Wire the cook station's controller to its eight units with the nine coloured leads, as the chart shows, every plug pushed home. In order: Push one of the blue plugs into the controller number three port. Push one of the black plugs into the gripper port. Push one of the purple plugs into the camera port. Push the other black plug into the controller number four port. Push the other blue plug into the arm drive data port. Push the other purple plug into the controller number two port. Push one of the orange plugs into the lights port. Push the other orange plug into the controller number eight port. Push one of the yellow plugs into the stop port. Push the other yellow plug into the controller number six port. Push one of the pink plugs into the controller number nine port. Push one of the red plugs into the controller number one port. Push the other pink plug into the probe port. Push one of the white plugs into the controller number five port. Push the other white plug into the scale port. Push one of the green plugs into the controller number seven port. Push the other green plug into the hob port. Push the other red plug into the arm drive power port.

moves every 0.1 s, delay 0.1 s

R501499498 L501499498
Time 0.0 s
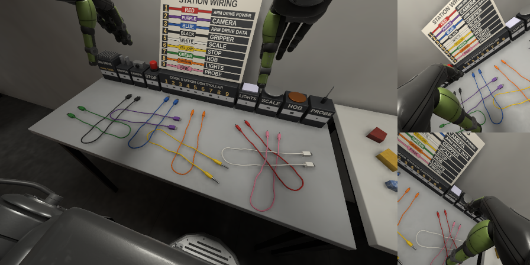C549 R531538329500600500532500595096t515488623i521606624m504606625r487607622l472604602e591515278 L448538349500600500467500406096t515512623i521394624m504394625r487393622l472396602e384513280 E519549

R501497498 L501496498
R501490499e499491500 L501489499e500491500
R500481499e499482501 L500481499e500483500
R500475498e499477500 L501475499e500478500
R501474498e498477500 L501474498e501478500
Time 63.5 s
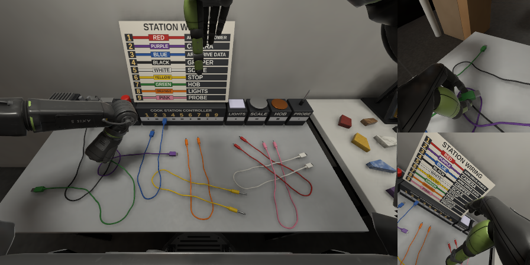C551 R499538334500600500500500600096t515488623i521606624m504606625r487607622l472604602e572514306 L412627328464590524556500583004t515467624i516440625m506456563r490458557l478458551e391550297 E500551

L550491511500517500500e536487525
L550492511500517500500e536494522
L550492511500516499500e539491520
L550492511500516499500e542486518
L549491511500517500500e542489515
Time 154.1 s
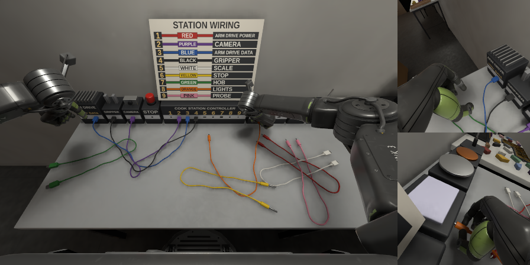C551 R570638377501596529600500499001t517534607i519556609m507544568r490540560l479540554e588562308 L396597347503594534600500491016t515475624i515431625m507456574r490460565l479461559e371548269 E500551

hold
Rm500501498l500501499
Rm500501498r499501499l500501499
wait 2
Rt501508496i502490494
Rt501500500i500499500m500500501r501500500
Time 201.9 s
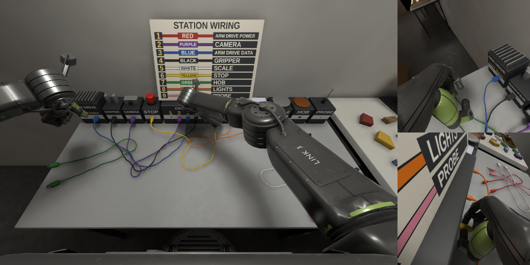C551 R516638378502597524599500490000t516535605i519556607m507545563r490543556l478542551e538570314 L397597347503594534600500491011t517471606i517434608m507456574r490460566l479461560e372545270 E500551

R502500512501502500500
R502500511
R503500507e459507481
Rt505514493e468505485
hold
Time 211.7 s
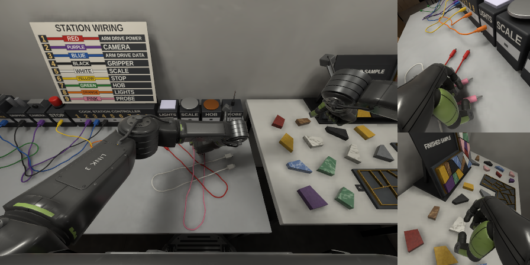C551 R603598348496594534600500509011t517528606i518565608m507543574r490540566l478539559e625543269 L504644348499596529600500502011t517471606i517434608m507456574r490460566l479461560e462577310 E500551

L504507501e510508494
L501505500e507505496
L502502499
L505500499
L508500499
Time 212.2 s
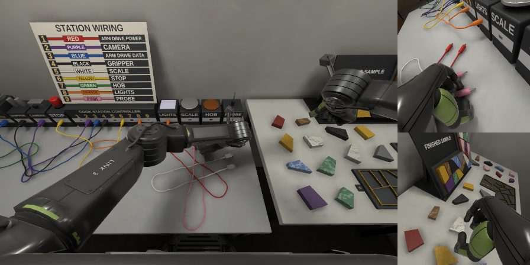C551 R603598348496594534600500509011t517528606i518565608m507543574r490540566l478539559e625543269 L508648349499596529600500503011t517471606i517434608m507456574r490460566l479461560e467581307 E500551

L510500499
L508499499
L505498499
L500495499
L498490499
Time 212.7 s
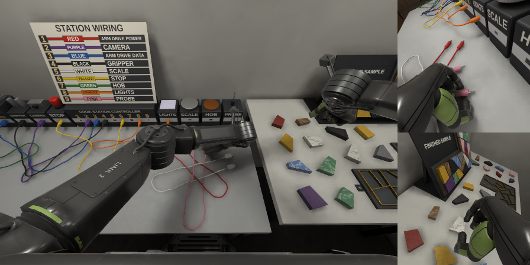C551 R603598348496594534600500509011t517528606i518565608m507543574r490540566l478539559e625543269 L512648349499596529600500503011t517471606i517434608m507456574r490460566l479461560e472581306 E500551

L495485499
L492485498
L482489494
L471495489
L465498488
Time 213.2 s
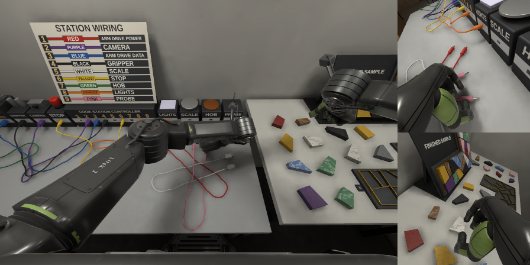C551 R603598348496594534600500509011t517528606i518565608m507543574r490540566l478539559e625543269 L508643348500596529600500503011t517471606i517434608m507456574r490460566l479461560e465579309 E500551

L467498488
L479498492500500501500
hold
hold
hold
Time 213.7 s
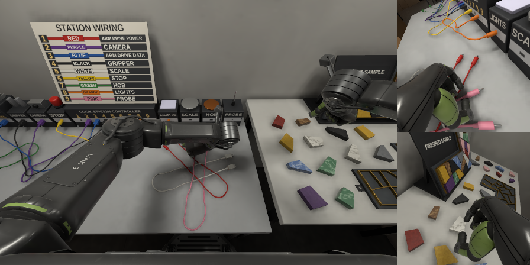C551 R603598348496594534600500509011t517528606i518565608m507543574r490540566l478539559e626543269 L496642344499596530600500503011t517471606i517434608m507456574r490460566l479461560e452579312 E500551

hold
hold
L497502502
L495505506
L495507507
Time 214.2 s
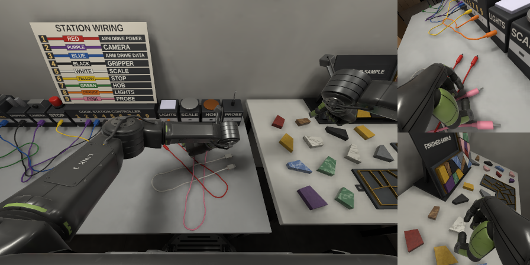C551 R603598348496594534600500509011t517528606i518565608m507543574r490540566l478539559e625543269 L496643345499596529600500503011t517471606i517434608m507456574r490460566l479461560e452579312 E500551

L495509507
L496511505
L498511502
L499509499
L499505499
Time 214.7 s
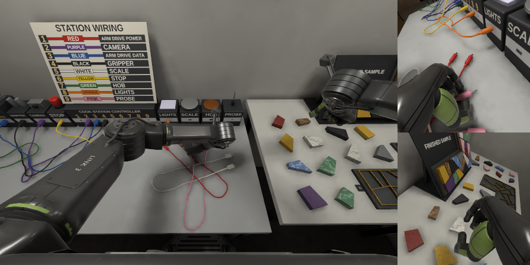C551 R603598348496594534600500509011t517528606i518565608m507543574r490540566l478539559e625543269 L494648348499596529600500503011t517471606i517434608m507456574r490460566l479461560e452581311 E500551

hold
L499500499
hold
hold
L499499499t500495500i501505500
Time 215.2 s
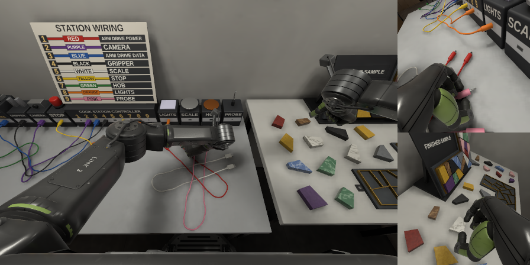C551 R603598348496594534600500509011t517528606i518565608m507543574r490540566l478539559e625543269 L494650348499596529600500503011t518471606i517435608m507456574r490460566l479461560e452582311 E500551

L499498498
Li501505500
Li500505500
Lt500499500i500505500
L499498499t500502500i500501500
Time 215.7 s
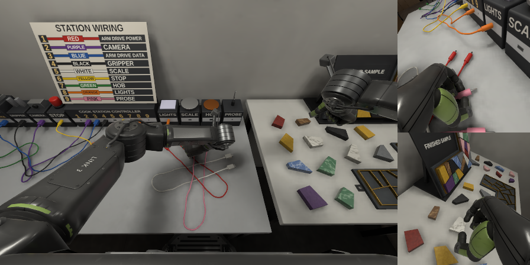C551 R603598348496594534600500509011t517528606i518565608m507543574r490540566l478539559e625543269 L494650348499596529600500503003t517467607i518441608m507456574r490460566l479461560e452582311 E500551

L499496499t501496497i501505497m500500499r500500499l500500499
L499492499t501489493i502510493m500500497r500500497l500500497
L497482499t502484491i503514491l501500497
L493473498500498499500t502486493m500500497r500500497e491481508
L481469494500494499500t502485493i503515492m500500497r500500497l501499497e483469512
